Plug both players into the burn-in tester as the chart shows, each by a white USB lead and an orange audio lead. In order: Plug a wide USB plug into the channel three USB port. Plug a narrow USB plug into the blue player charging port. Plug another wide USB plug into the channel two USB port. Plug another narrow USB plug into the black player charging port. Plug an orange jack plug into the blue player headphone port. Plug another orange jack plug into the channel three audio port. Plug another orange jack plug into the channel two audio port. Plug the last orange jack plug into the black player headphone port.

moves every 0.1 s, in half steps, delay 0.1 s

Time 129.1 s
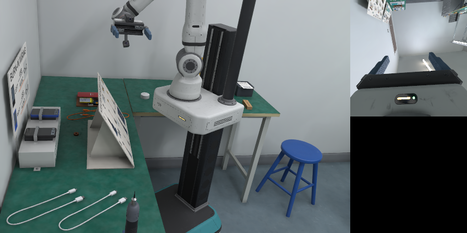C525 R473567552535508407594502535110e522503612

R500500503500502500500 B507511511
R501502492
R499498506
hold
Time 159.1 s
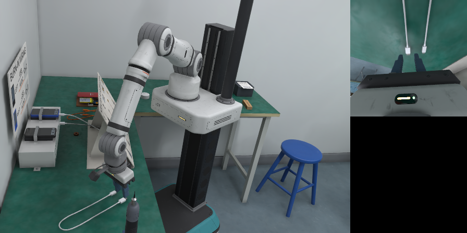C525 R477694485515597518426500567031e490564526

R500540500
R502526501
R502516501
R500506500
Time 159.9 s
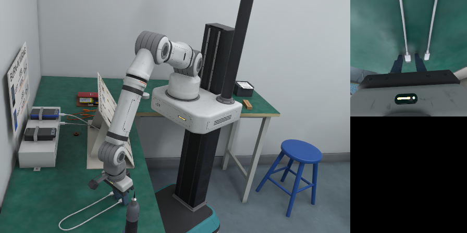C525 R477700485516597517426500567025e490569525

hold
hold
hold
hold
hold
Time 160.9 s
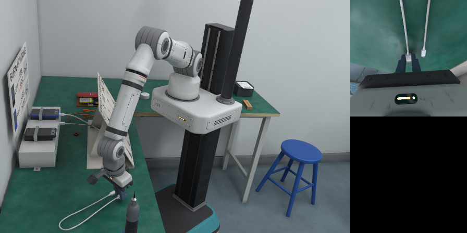C525 R474691487515597517425500566015e489560529

R418460549501448498500
R401484554501434498500
R397494554500428500500
R398498557500426500500
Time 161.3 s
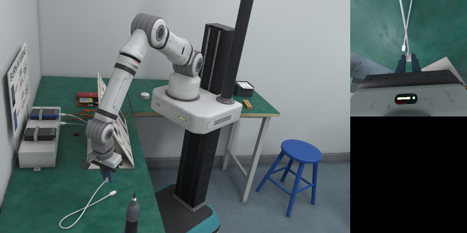C525 R457684497508597522406501534015e481556536

R402498562500426500500
R408498567498426499500
R416498573497428501500
R424496580497428501500
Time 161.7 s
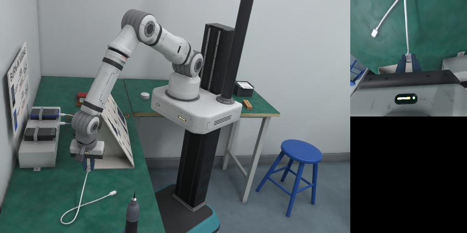C525 R438684510497597522401501483015e473554543

R431494584498426499500
R437494589498426499500
R444494595498426499500
R450496600498426499500
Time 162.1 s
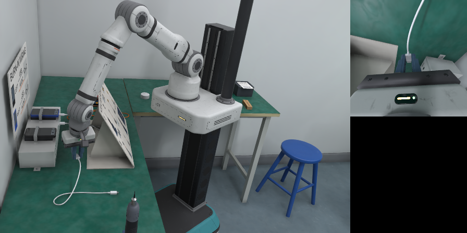C525 R424683527487598517422500437015e467548554

R452496599498426499500
R454498600500428500500
R456500601500428500500
R454502600500426500500
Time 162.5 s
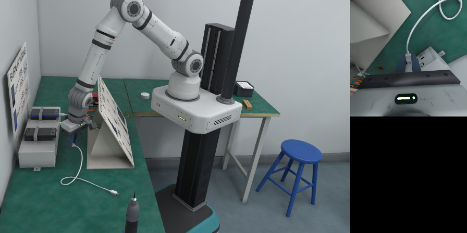C525 R414683547480598508462500407015e460543568

R454504596499428502500
R456514583499438502500
R464524569499448502500
R469532549501460503500
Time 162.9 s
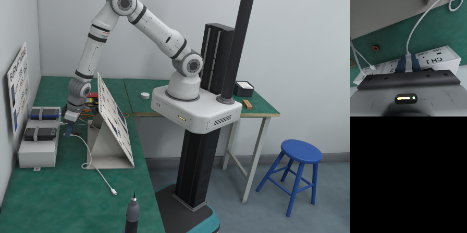C525 R405685565478597498508500400015e452544582

R480540530501476503500
R490536511500490500500
R495522502
hold
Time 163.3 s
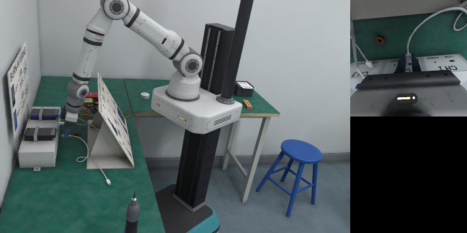C525 R402692571477597495522500403015e447550584

hold
hold
hold
R493498496500498500500
R486498493
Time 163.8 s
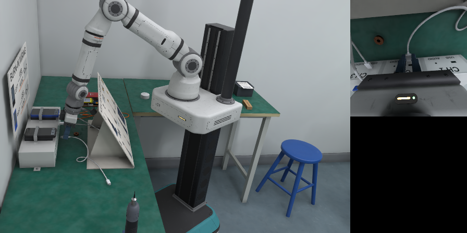C525 R401692571477597495522500403015e447550584

R483500493
R487500495497500501500
R488500498
R488500498
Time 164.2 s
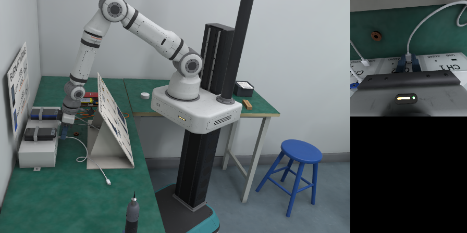C525 R399692570477597494523500403015e446551584

R488500498
hold
hold
R485500499
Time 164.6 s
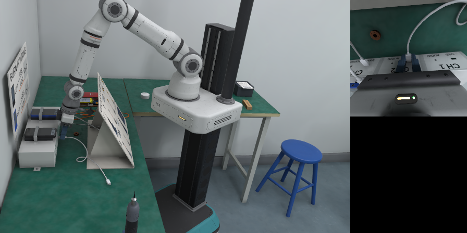C525 R398692569477597494523500403015e446551584

R480500499
R475500496
R471502496499500506500
R472502497499500506500
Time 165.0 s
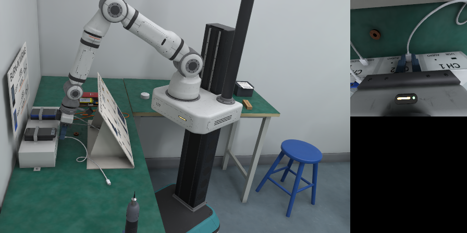C525 R398692569478598494523500403015e446551584

hold
hold
hold
hold
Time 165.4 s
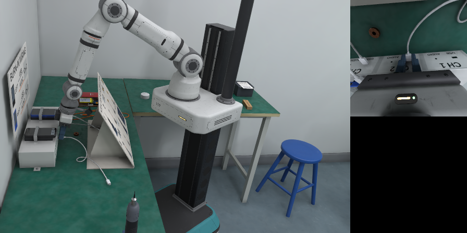C525 R397692569477597494523500403015e446552584

R493500501
R502498501499500502500
R504498502
R505498503
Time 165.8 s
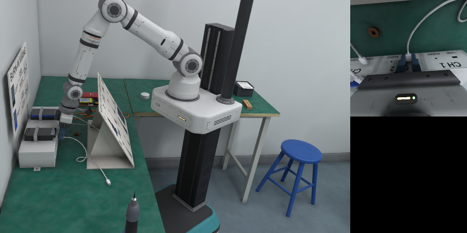C525 R397692569477597494523500403015e446551584

hold
hold
R504498502500500500511
R502496501
R504480502
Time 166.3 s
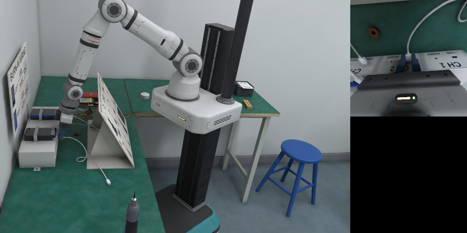C525 R397692569476597494524499403017e446551584

R504458502
R510432503
R513414500501502498500
R520410483500508500500
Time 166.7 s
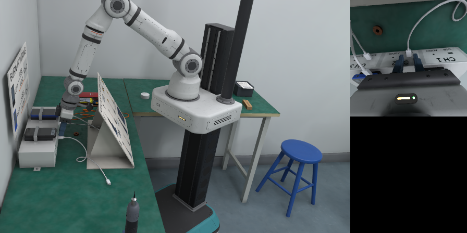C525 R398682569476597494523500403026e452541586

R528422465500516500500
R534454436502528501500
R536486415503538499500
R536508397502544501500
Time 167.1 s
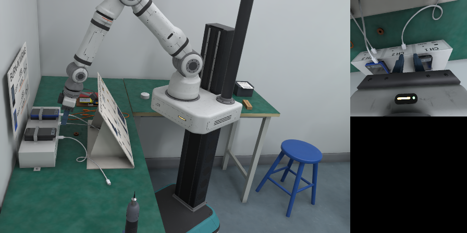C525 R404669561475597497510500400026e462534580

R538514393500546500500
R540514394499546502500
R540514394500546500500
R541512393502546501500
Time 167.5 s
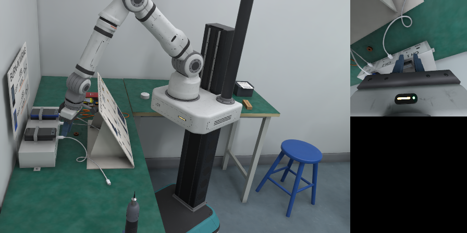C525 R412672539475597505479500402026e467539564

R546510395502548501500
R559504405501550503500
R573500416499552502503
R588494436500552500500
